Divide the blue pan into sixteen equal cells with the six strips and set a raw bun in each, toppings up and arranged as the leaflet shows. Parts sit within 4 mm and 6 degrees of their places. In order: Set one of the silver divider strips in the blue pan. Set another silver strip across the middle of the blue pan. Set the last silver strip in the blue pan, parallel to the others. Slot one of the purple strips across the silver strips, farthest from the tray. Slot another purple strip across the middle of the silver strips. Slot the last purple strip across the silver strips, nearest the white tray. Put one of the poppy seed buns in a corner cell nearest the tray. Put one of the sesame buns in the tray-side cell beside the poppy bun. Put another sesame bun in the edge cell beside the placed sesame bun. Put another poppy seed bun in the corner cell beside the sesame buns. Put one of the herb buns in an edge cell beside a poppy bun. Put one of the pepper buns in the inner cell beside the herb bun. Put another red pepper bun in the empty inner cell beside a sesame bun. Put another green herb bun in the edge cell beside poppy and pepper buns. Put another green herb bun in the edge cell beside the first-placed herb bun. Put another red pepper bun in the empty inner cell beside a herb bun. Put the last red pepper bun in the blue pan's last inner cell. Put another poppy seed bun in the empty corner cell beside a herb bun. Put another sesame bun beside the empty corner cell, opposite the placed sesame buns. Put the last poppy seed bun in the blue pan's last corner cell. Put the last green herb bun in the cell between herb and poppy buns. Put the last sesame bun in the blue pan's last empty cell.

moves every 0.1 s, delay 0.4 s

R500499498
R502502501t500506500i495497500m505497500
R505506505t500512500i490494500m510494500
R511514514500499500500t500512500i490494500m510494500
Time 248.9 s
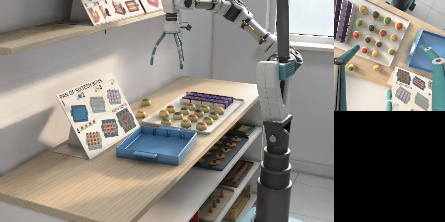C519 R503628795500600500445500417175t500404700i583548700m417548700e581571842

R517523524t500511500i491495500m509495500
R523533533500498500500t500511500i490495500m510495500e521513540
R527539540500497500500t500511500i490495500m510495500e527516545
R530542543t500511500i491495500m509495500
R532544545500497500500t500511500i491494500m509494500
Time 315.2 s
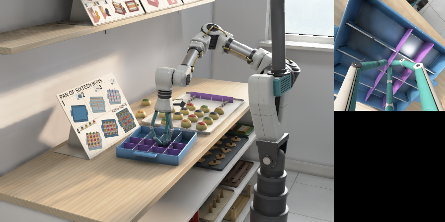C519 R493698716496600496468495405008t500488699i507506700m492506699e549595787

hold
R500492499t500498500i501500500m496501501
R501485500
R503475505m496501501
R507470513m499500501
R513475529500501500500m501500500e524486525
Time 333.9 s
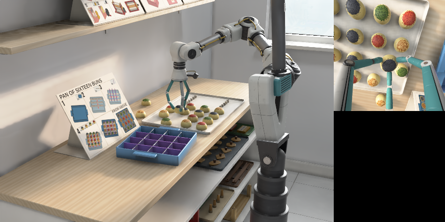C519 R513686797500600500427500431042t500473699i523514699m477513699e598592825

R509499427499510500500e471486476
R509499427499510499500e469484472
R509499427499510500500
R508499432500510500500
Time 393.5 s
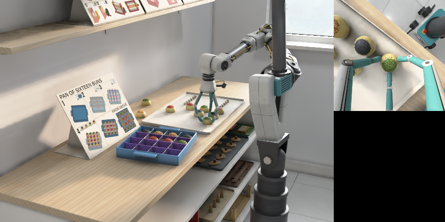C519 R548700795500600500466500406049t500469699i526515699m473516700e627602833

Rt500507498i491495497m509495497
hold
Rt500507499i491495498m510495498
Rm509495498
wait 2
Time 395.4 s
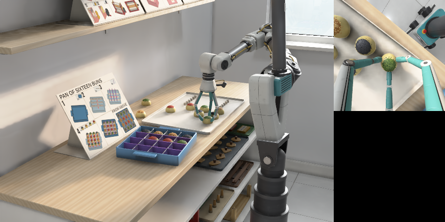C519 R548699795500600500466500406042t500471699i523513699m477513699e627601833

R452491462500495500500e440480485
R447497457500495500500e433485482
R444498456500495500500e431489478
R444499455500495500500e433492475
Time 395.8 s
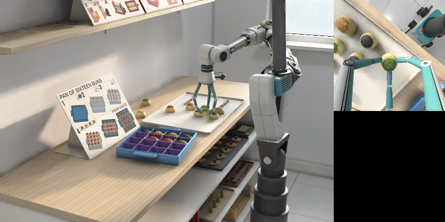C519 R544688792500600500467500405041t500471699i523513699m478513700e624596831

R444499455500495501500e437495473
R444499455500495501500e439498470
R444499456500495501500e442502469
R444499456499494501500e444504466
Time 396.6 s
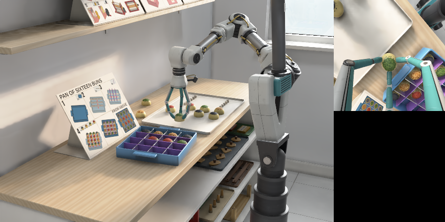C519 R512686768501600501477501403040t500472699i522513699m478513700e581587815

R445499456500495501500e455515454
R447499458500495501500e459514452
R453499462500495501500
R463499471
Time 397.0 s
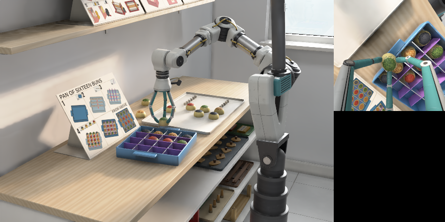C519 R491686753501600500485500401040t500472699i522513699m479513700e563590803

R475499479
R486499488500499501500
R494498494
hold
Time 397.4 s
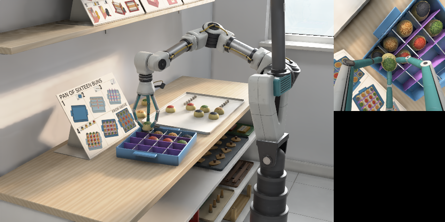C519 R473686739501600500490500400040t500472699i522513699m479513700e549594787

Ri492497498m507496497
hold
hold
R500502499
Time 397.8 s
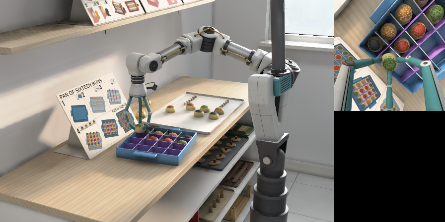C519 R466686734501600500492500400040t500472699i522513699m479513700e544597780

R500505499
R499511499
R498515498
R498517498
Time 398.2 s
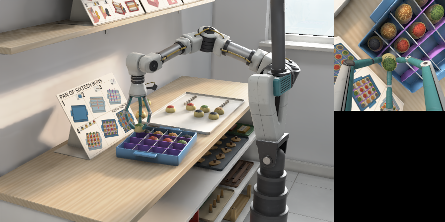C519 R466686734500600500492500400040t500472699i522514699m478512699e544597781

R499516498
R500513499e497506498
R501510499t500504499i495497499m505497499
Rt500501500i498499500m502499500
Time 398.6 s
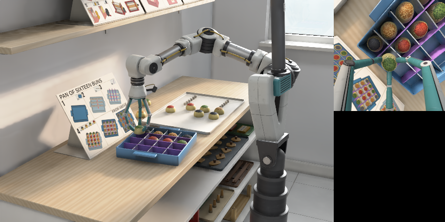C519 R466689734500600500492500400040t500472699i522514699m478512699e544599781

R501500498t500499500i501500500m499500500
Rt500498500i501501500m499501500
Rt500498500i502501500m498501500
Rt500498500i504502500m496503500
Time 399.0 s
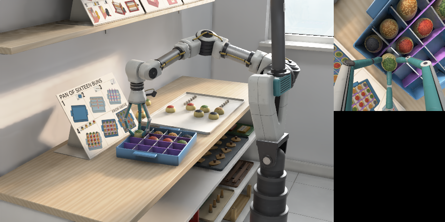C519 R465694734500600500492500400040t500472699i522514699m478512699e543601780

Rm496503500
Ri503501500
hold
R501496499t500497500i503501500m497502500
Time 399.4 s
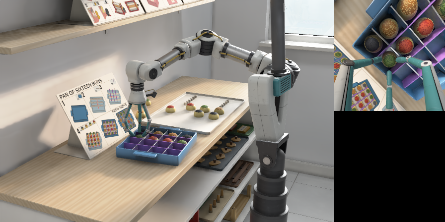C519 R465694734500600500492500400043t500470699i523514699m477513699e543601780

R501490500
R505484505
R512480514500501500500i501501500
R521483526500502500500
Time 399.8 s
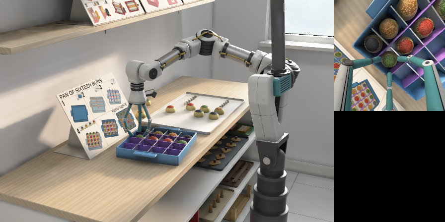C519 R465694734500600500492500400049t500469699i527516699m473516699e543601780

R530489539500503500500e529486539
R538496548500503500500e535488546
R542499554500504500500e540490549
R544500556500504500500e543492548
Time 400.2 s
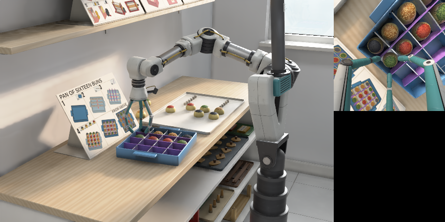C519 R467690737500600500492500400055t500466699i529517699m471517699e544599782

R544500556500504499500e544493544
R543501555501504499500
R543501554501504499500
R543501555501504499500e549501538
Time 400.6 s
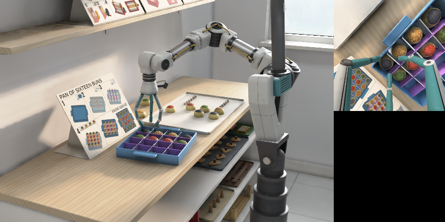C519 R477688750499600500489500401055t500466699i529517699m471517699e555594796

R543500555500504500500e552502536
R544500555500504500500e553503533
R544500555500504500500e553506530
R544501555500504499500e553508527
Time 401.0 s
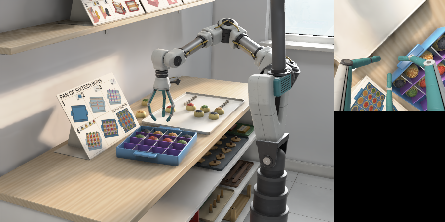C519 R493689771499600500483500401055t500466699i529517699m471517699e570592810

R543501555501504499500e554511525
R543501555501504499500e556511522
R543500555501504500500e556512519
R544500554500504500500e555514516
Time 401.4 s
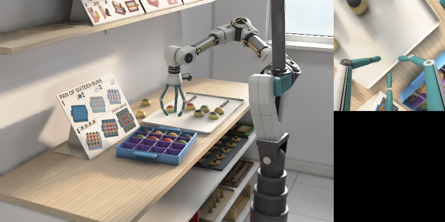C519 R506689787499600500480500402055t500466699i529517699m471517699e588593822

R543500555500504499500e554514513
R543501555500504499500
R543501555501504499500
R542501553501504500500
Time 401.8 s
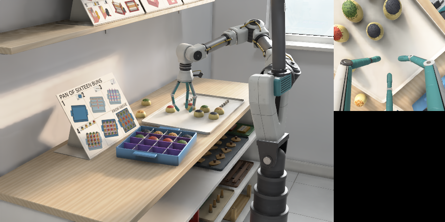C519 R520690805499600500475500403055t500466699i529517699m471517699e607596829

R539500550501503500500e544516503
R533500541501503500500
R524499530
R515499518
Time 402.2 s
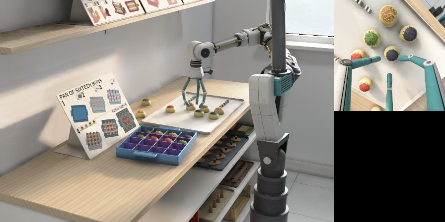C519 R536690826500600500470499405055t500466699i529517699m471517699e624601833

R508498509
hold
hold
R500499498
